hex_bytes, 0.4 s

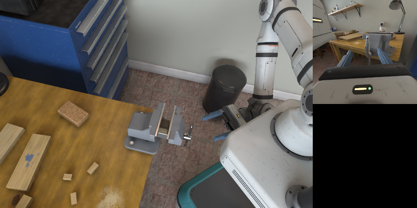R 234 730 426, -93 -1 -37, -37 -2 93, 77. Camera 823, 4 81 58, 100 -5 0

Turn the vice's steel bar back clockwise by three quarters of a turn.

done
